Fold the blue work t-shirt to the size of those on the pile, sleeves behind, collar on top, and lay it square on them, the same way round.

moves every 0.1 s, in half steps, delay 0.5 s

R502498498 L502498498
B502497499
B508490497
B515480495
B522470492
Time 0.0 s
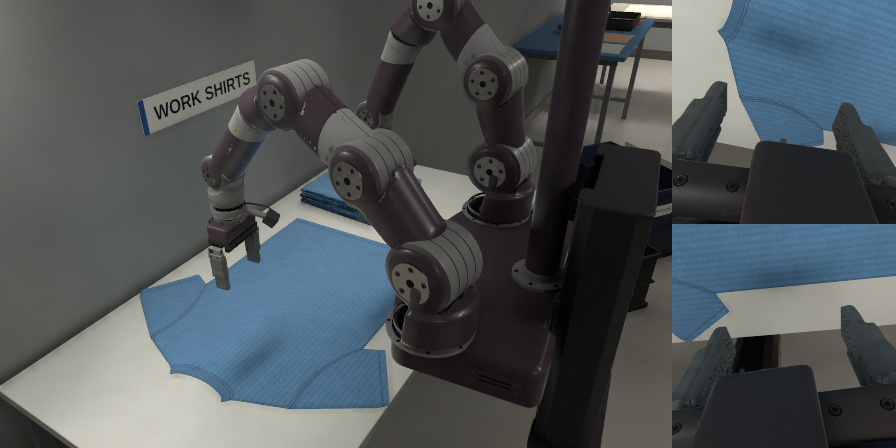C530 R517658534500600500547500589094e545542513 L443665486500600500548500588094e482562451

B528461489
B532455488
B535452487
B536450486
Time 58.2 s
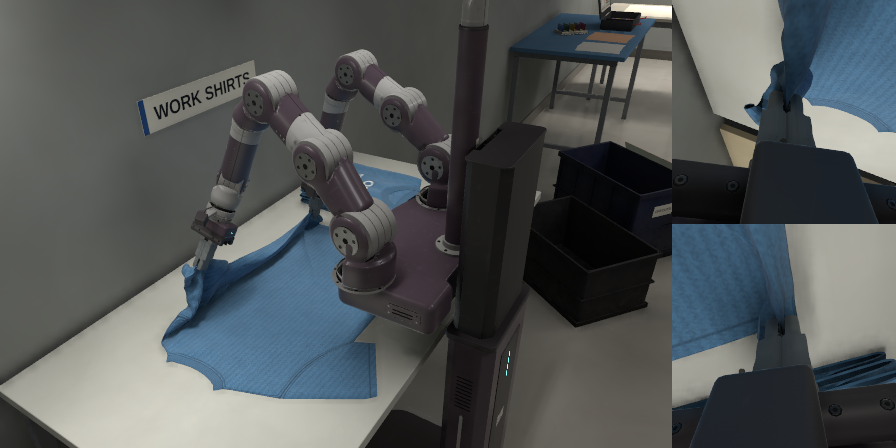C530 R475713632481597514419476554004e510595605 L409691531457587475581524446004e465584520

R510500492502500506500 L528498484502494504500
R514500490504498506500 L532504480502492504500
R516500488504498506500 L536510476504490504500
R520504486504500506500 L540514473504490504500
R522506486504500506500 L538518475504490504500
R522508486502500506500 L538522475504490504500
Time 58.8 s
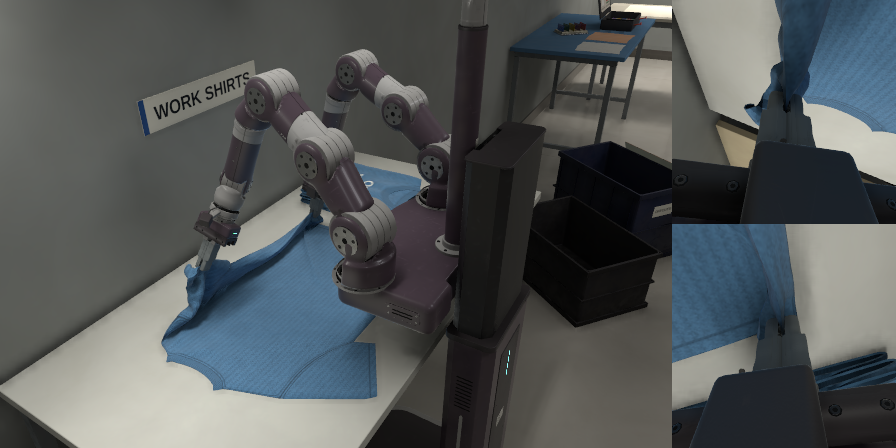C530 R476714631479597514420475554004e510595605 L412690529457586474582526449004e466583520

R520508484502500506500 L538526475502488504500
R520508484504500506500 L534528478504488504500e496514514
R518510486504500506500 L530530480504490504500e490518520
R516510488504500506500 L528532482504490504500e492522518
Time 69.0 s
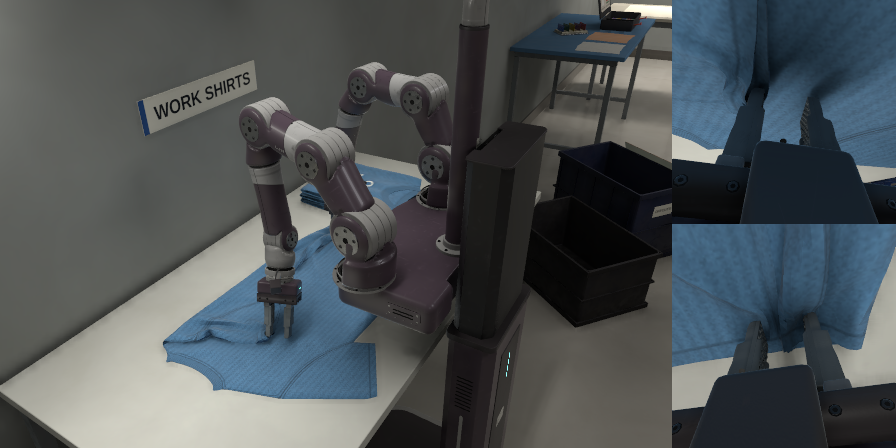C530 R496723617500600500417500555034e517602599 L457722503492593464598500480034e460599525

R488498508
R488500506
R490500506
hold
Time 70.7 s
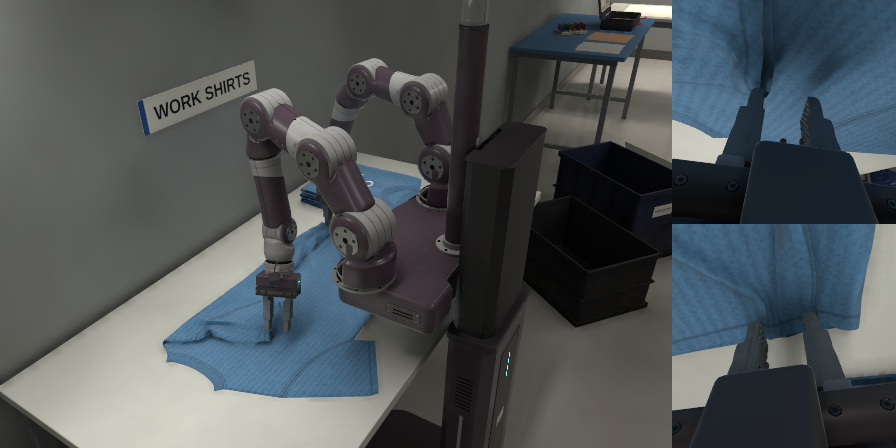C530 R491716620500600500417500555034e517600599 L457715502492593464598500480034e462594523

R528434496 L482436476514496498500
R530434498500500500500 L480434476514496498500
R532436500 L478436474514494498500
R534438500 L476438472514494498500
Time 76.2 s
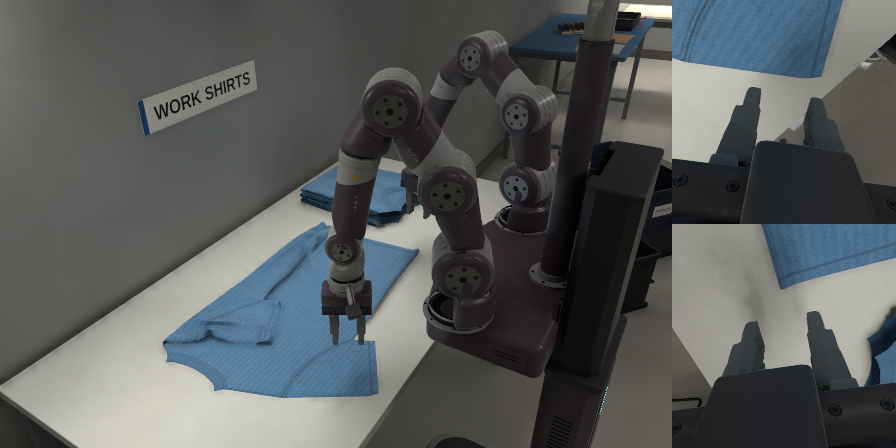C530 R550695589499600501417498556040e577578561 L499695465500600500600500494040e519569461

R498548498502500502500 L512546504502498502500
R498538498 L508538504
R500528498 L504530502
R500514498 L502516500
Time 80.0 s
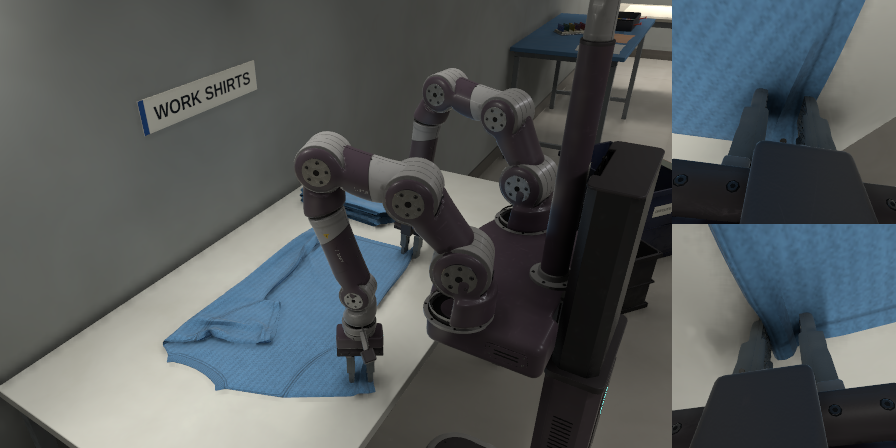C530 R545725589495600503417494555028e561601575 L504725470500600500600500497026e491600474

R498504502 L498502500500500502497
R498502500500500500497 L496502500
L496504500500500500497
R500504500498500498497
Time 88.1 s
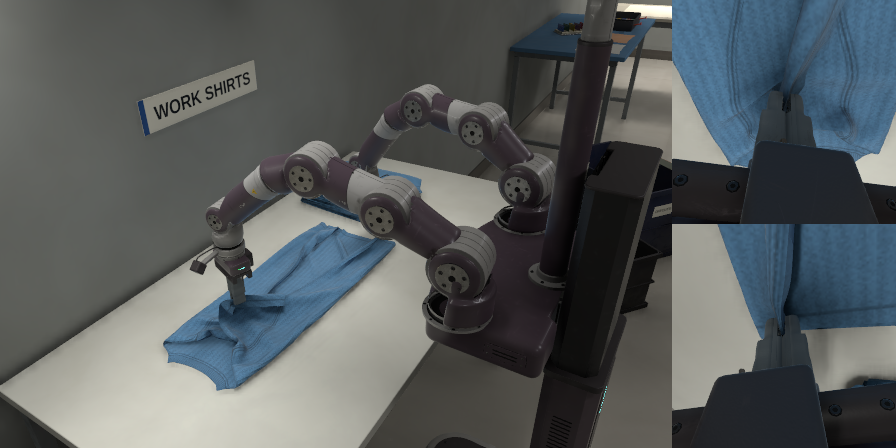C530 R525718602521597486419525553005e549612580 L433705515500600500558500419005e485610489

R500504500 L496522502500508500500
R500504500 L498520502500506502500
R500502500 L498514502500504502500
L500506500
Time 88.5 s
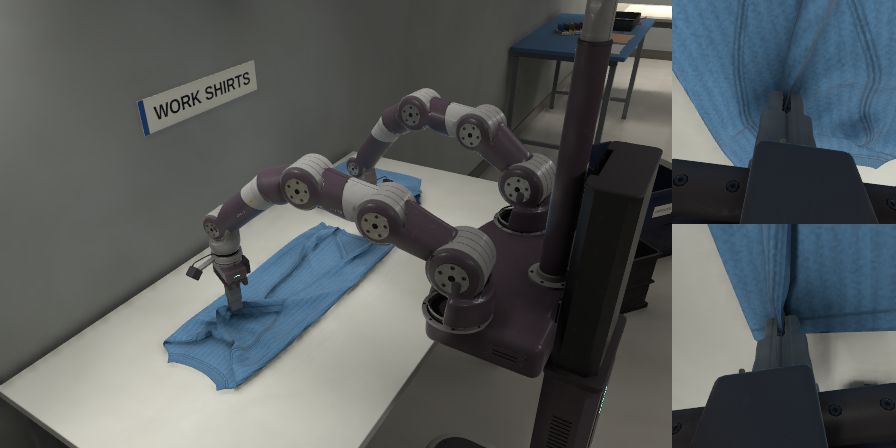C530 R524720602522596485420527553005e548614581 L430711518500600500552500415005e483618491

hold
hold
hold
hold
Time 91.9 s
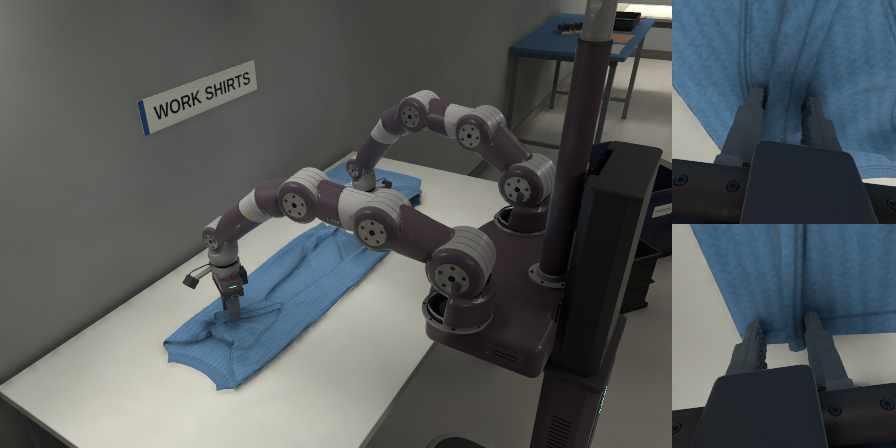C530 R522721603519597487419523554037e548615581 L427718520497600502544503410036e481624491

R484498512506500508500 L482498504506500510500
R484498510506500508500 L484498504506500508500
R484498508506500508500 L484498504506500508500
R486498510506500508500 L484498504506500510500
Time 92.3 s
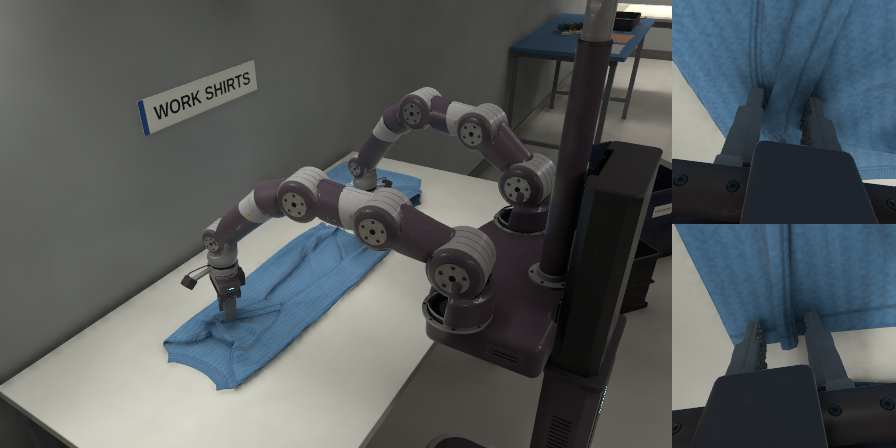C530 R520721605513599491418516555037e549613580 L424719520492599506544509411036e481623490

R488498510504500506500 L484498504506500508500
R492498506502500504500
L500498500500500502500
L502498500500500502500
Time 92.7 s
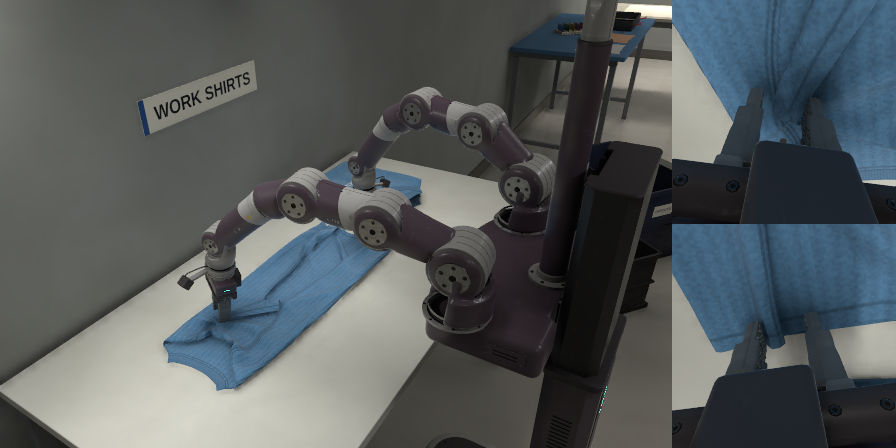C530 R516721608508600494417509555037e549613580 L420719521485598510543516411036e480623490

hold
R502498498500500500524 L502496498500500500522
R502494498 L502492498
R502490498 L502488498
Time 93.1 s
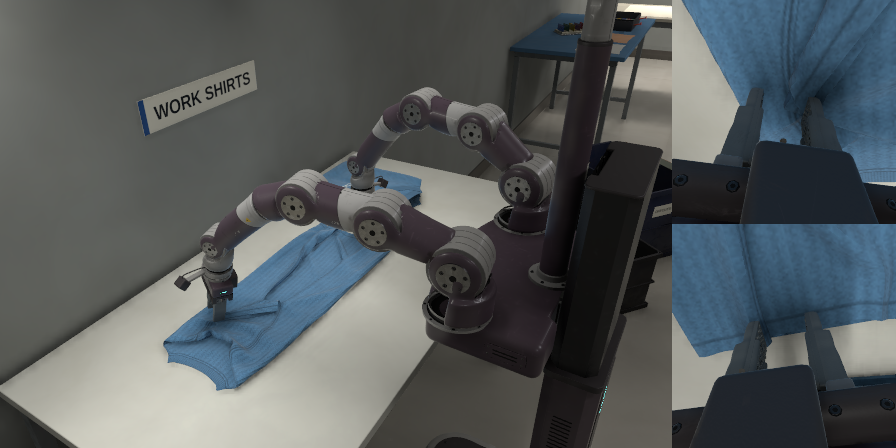C530 R513721610503600497417504556037e549614580 L417719522481597514542521412036e480624489

R502486498 L502484498
R502482500 L502482498
R502482500 L504480498
R502482498500502500500 L506478496500498500500
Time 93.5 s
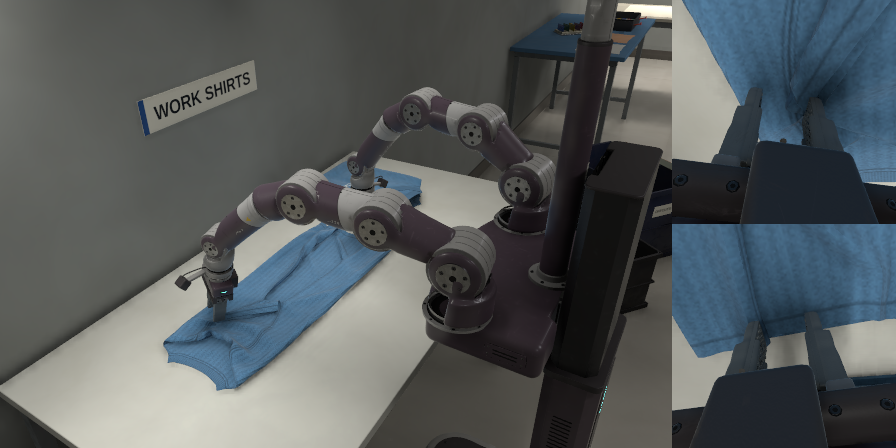C530 R513721610503600497417504556047e549614580 L417718522480597514542521412053e480624489

R502478496500508500500 L504476496502490500500
R502476498500514500500 L504474494502482498500
R500476498500518500500 L508474494502476496500
R500476498502520500500 L508472494502474496500
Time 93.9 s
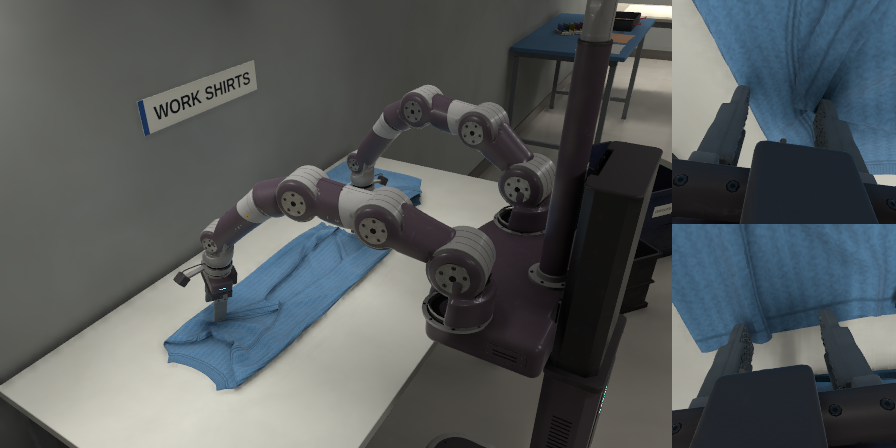C530 R513719609503600497417504556061e549612580 L416716522480597514542521412058e481622489

R502474496502520500500 L508470492500474496500
R502472496500520500500 L510468490500472496500
R500472496500522500500 L512468488502470496500
R502472496500524500500 L514468488502470496500
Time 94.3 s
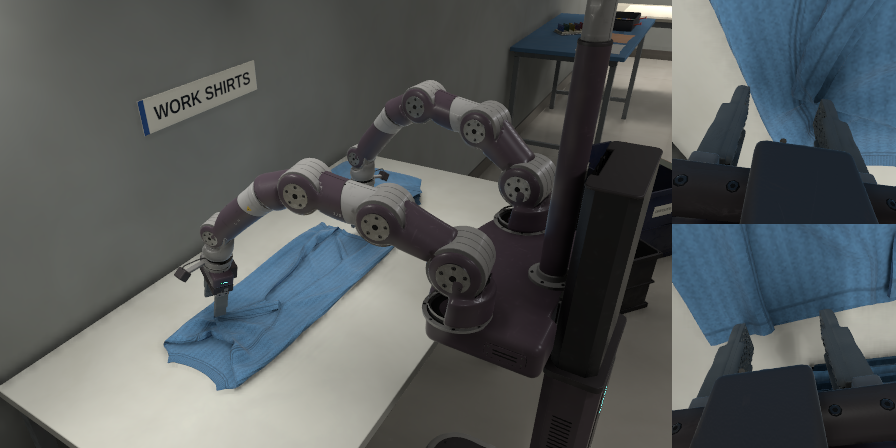C530 R513714609503600497420504560061e550608579 L417711521480597513549522415058e482617488

R502472496500524500500 L514468486502470496500
R502472494500524500500 L516468484502468496500
R500470494500524500500 L518468482502466496500
R500470494500524500500 L520468482502466494500
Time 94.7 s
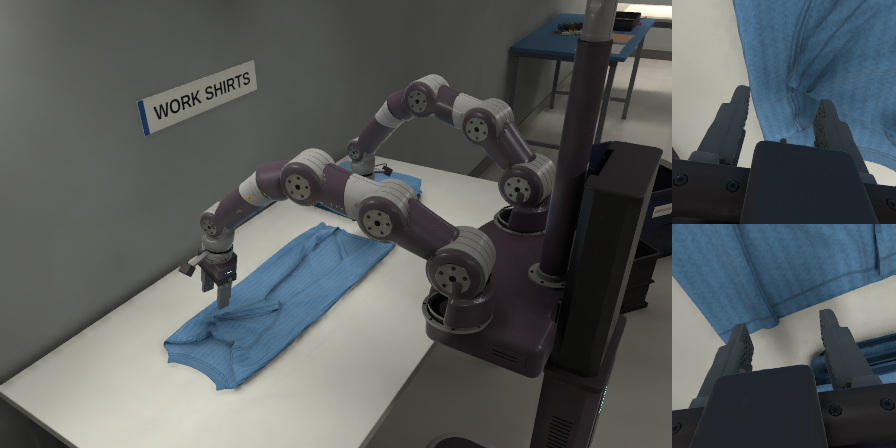C530 R513709609502600498431503572061e551604577 L419705520480598510566521428058e484612488

R502472492500524500500 L520468480502468494500
R502472492500526500500 L520466480502466496500
R500472494500526500500 L524468478500466496500
R500472494502526500500 L526470476500466494500
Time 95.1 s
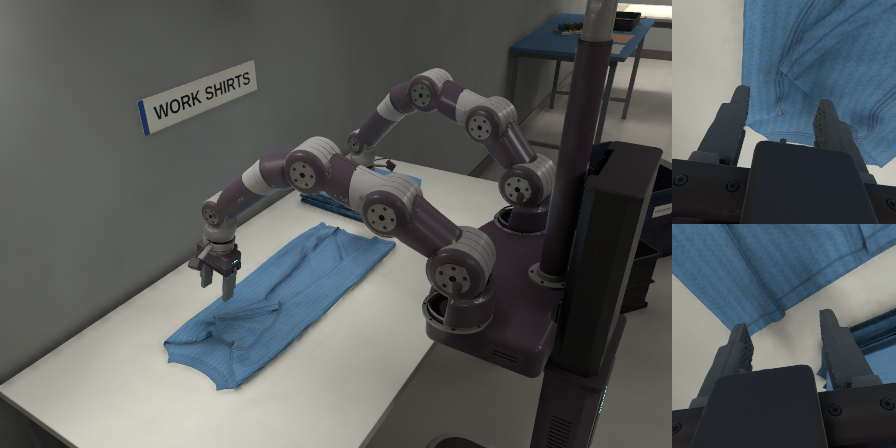C530 R513703608502600498444503583061e553600576 L421699517481598507580520443058e486606487

R502472492500526500500 L526470476502466494500
R502474492500526500500 L526470476502466496500
R500476492500526500500 L528472474502464494500
R500476492500524500500 L528474474502466494500
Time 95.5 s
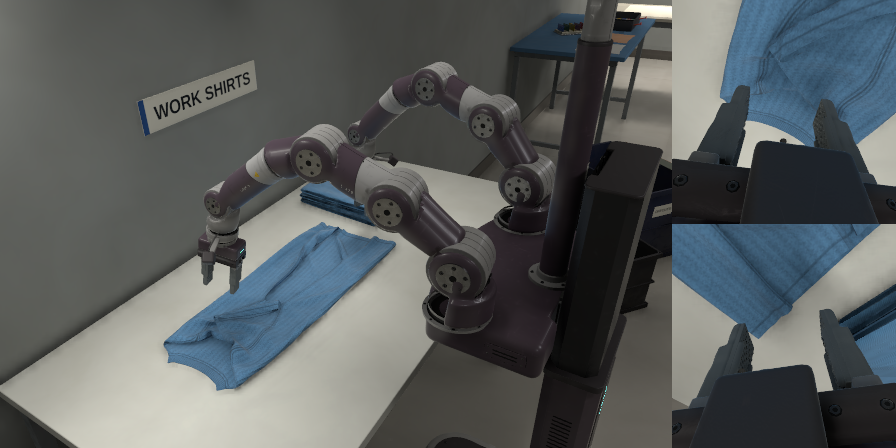C530 R513697607501600498461503592061e555596574 L425692513483598505593518467058e490599484

R502476492500524500500 L528476474502466496500
R502478492500526500500 L530476474502466496500
R502480492500526500500 L530478474502468494500
R502482492500524500500 L528480474502468494500
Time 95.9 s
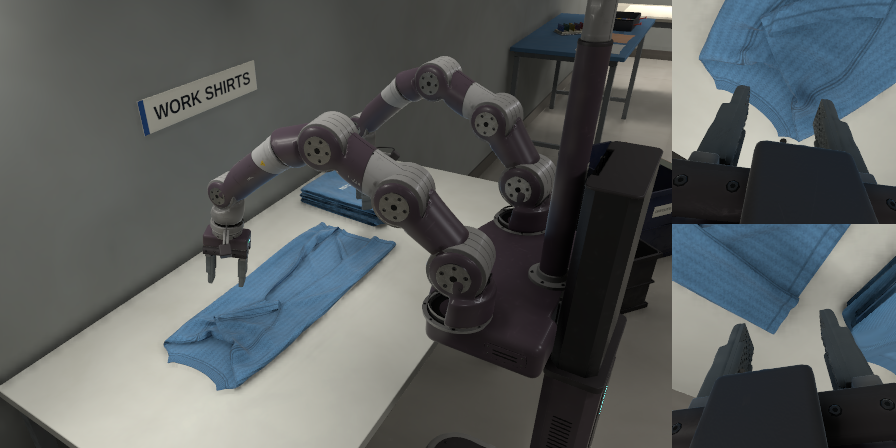C530 R513691606501600498480502598061e556593571 L430685508485599502599515493058e494592482

R500484492502522500500 L528482474502468494500
R500484492502522500500 L530482474502470496500
R502486494500522500500 L530484476500472496500
R502488494500522500500 L528486476500472496500
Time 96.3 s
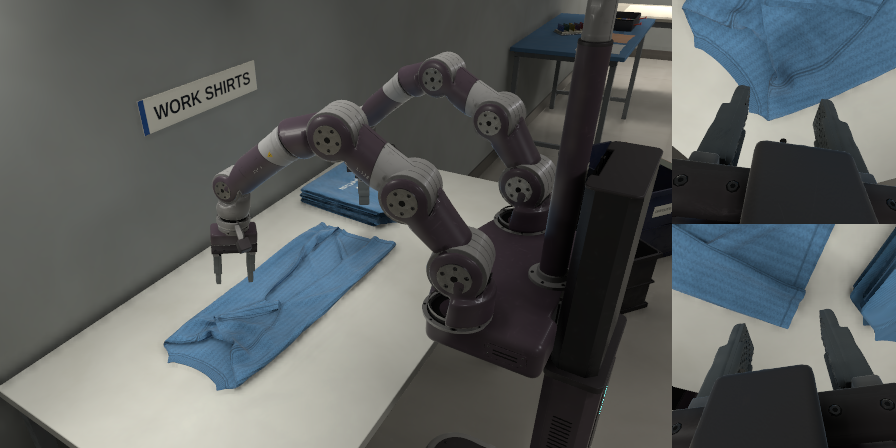C530 R513686604500600499503501600061e558590569 L437679502489599500597511523058e498586478

R502488494500520500500 L526488478502472496500
R502490492500520500500 L526488478502474496500
R502490492500518500500 L526490478502476496500
R502492494500516500500 L524492480500478496500
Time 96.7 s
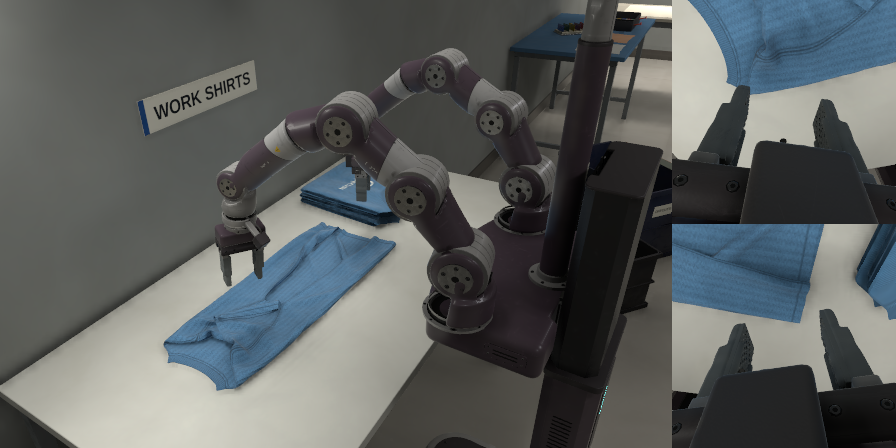C530 R512682602500600500521500598061e559588567 L443675496492600500588507546058e502581475

R502494496500516500500 L522492482500480496500
R502494496500516500500 L522494484502480496500
R502494496500514500500 L520494486502482498500
R502496496500512500500 L518496486500484498500
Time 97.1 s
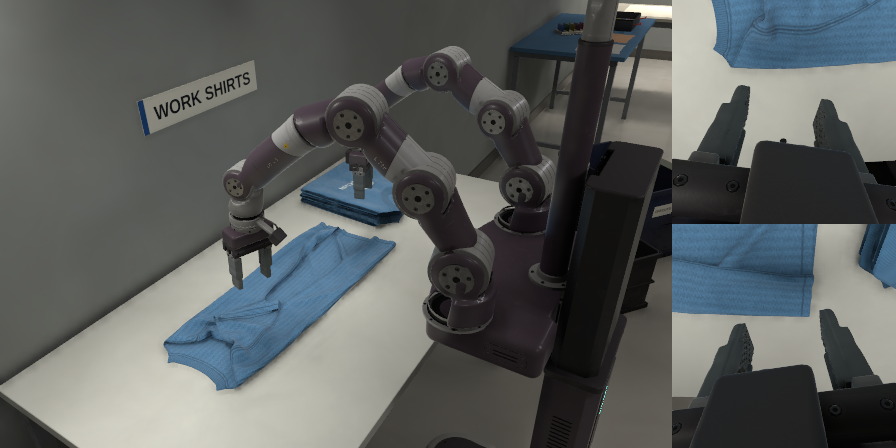C530 R512680601500600500535500594061e560586566 L448673492495600499578504562058e506578471

R502496496500510500500 L516496488500486498500
R500496496500508500500 L514496490500488498500
hold
hold
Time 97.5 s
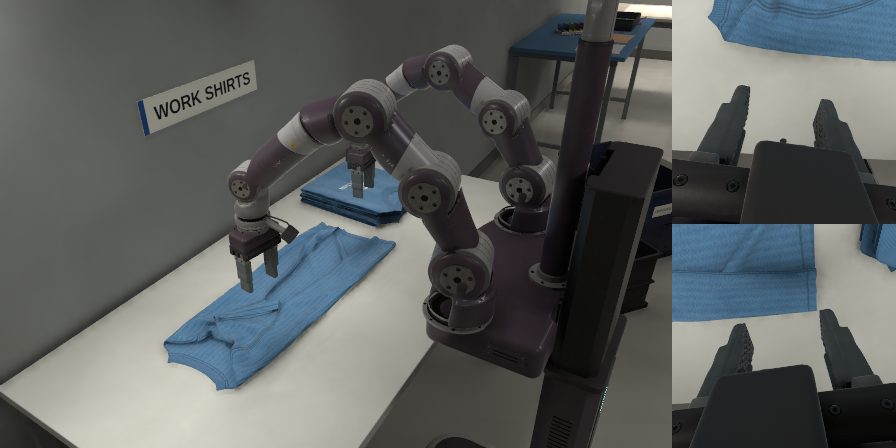C530 R513679600500600500547500588061e560585565 L453672487498600500567502575058e509576469

hold
B504499500
B514497500
B527495500
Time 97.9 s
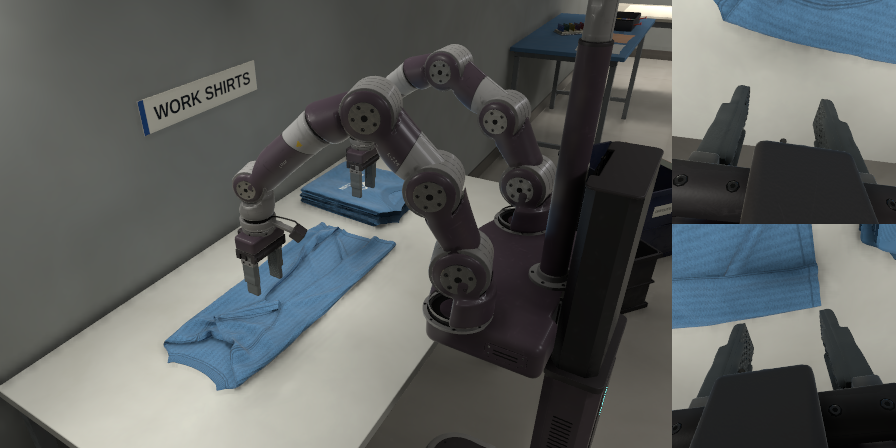C530 R513678599500600500555500584061e560585565 L456671485499600500557500582058e511574467

R496504506500500500500 B539493500
B548491500
B552490500
B552489500
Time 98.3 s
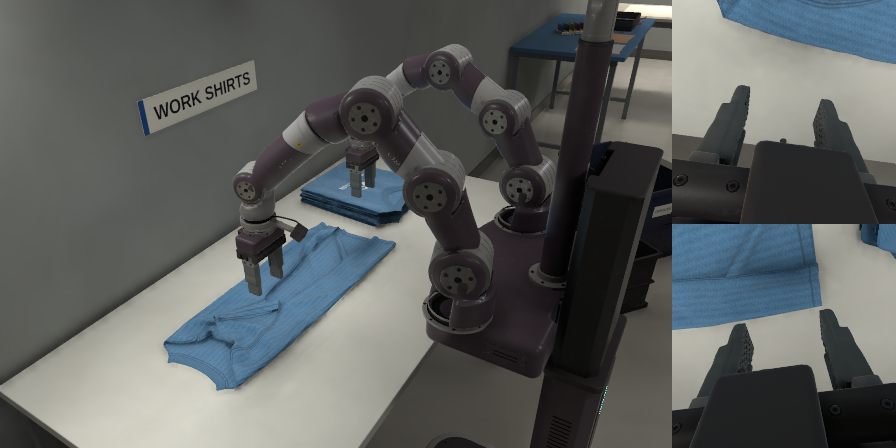C530 R512678599500600500556500583061e560585565 L457671484500600500556500583058e511574468

B547490500
B539492500
B527495500
B513498500
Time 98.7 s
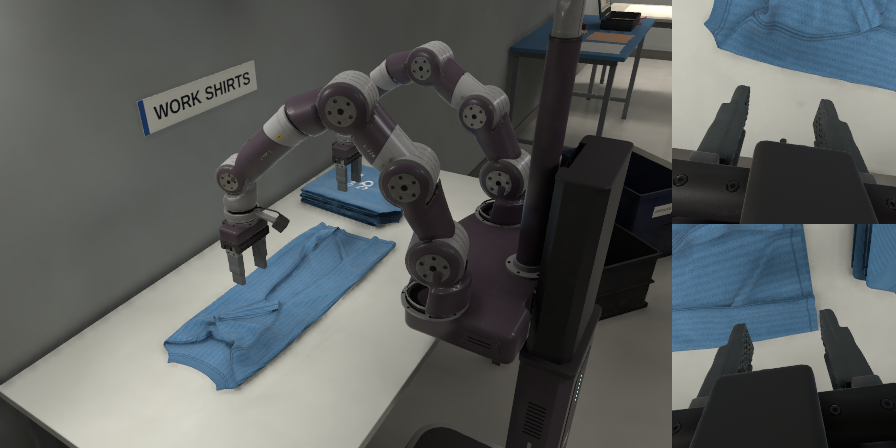C530 R503678608499600500556500583061e548585577 L447671494499600500556500583058e499574479

hold
hold
hold
hold
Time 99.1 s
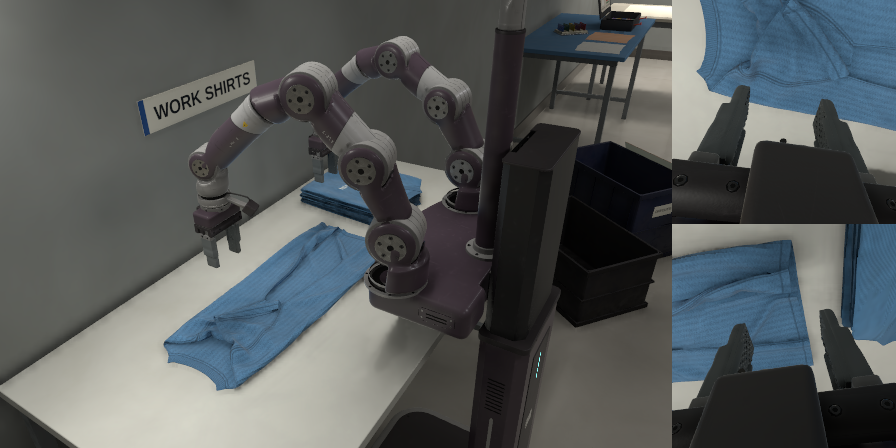C530 R485679627500600500556500583061e534585592 L429671512500600500556500583058e485574495

hold
hold
hold
hold
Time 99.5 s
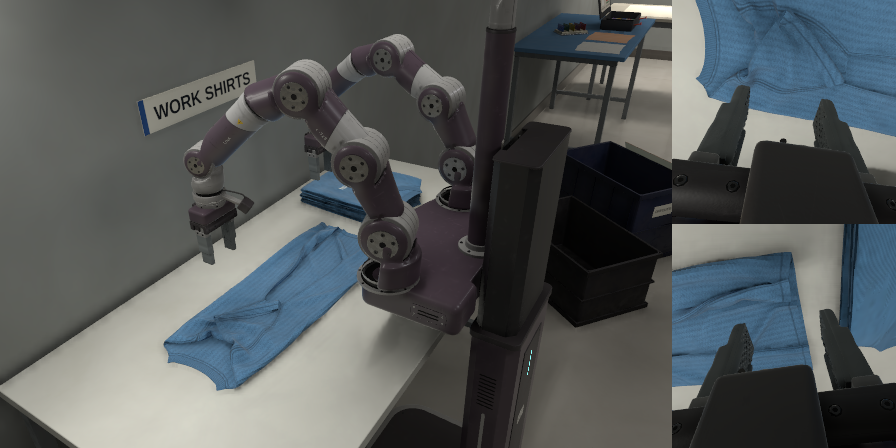C530 R483678628500600500556500583061e532584594 L428671514500600500556500583058e483574497

hold
hold
hold
Re498500500 Le504508500
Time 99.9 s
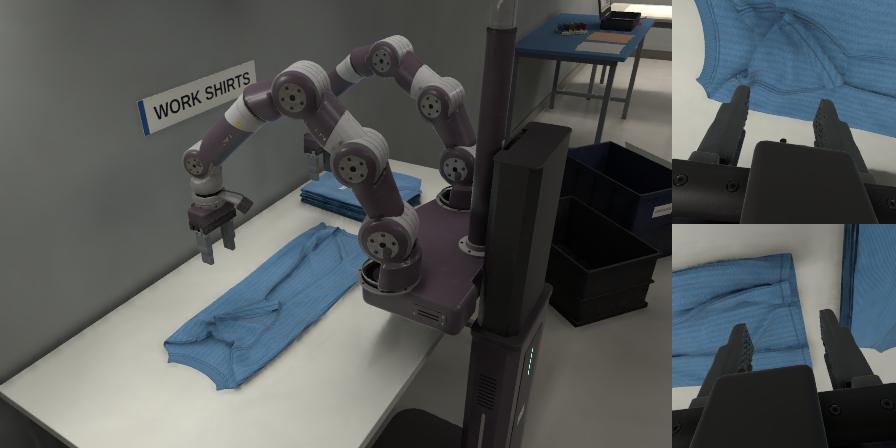C530 R483679629500600500556500583061e531585594 L427671514500600500556500583058e482574497

hold
hold
hold
hold
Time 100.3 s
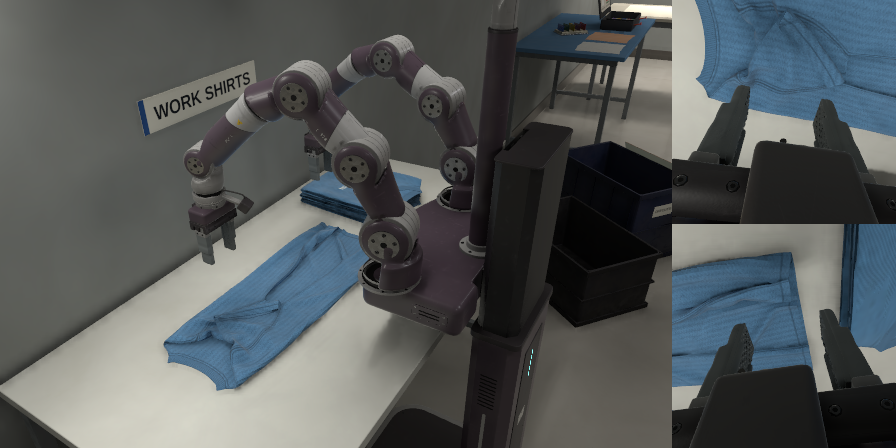C530 R483678628500600500556500583061e531585594 L427671514500600500556500583058e482574497

L512504504
R502500500 L526510510
R502500498 L534514514
R502502498 L538516515
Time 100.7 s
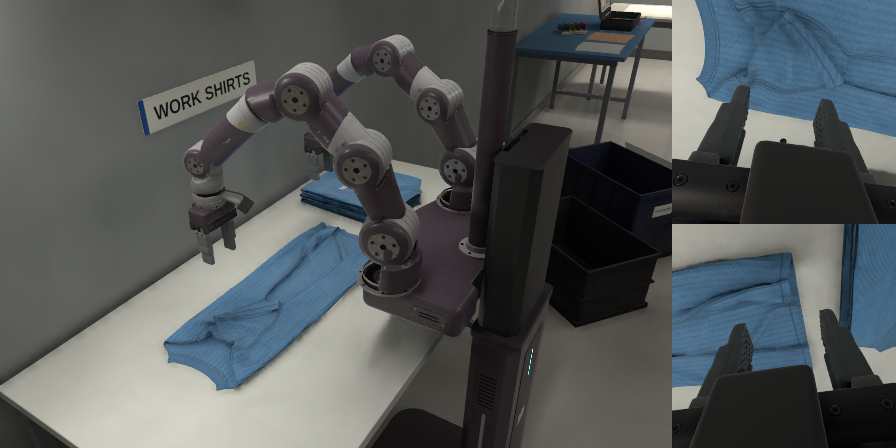C530 R483678628500600500556500583061e531585594 L428671514500600500556500583058e483575497

R500502500498500502500 L542518517
R500502500 L546520521498500500500
R500502498 L550520525
R500504498 L554522529
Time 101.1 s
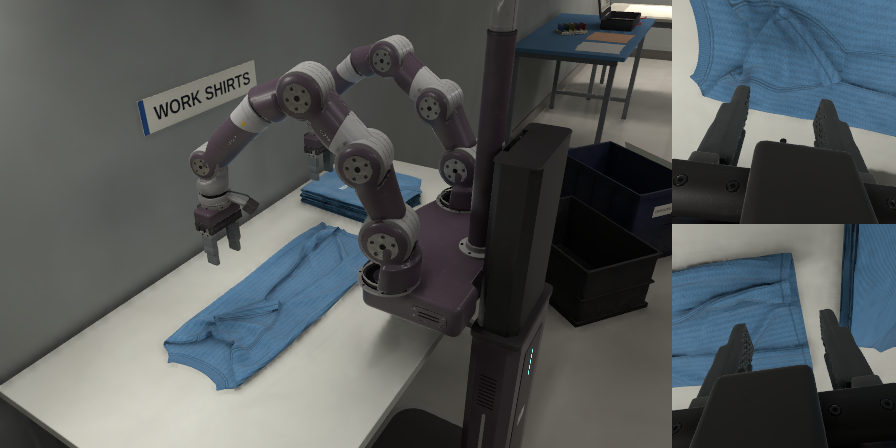C530 R483679628500600500556500583061e531585594 L431673515499600500556500583058e484575497

R500504498498500500500 L556524531500500500500
R500506500 L558524535500500502500
R500506500498500502500 L563524539
R500508498 L567524543500500500500
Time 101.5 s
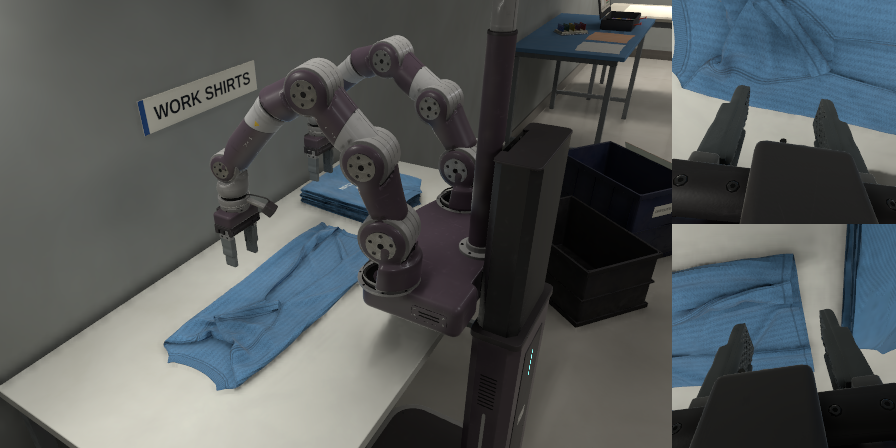C530 R483679628499600499556501583061e531585595 L440677520499600499556501583058e487574499

R500508498 L567526545
R500510500500500502500 L567526547500500500500
R500512500498500502500 L571526551
R500512498 L571526555500500500500
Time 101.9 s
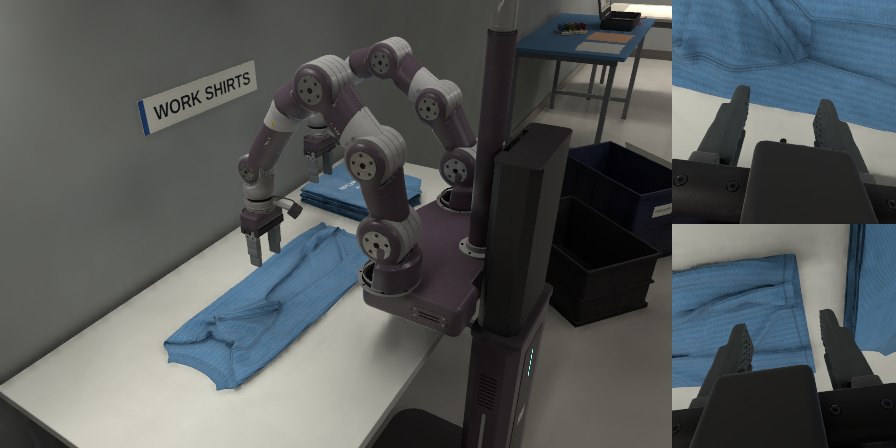C530 R482681628499600498556502583061e530586595 L453683528498600498556503583058e491573503

R500514498 L571526557
R500514498498500502500 L571526557500500498500
R500516498 L569526557
R500518500 L567524559500500500500
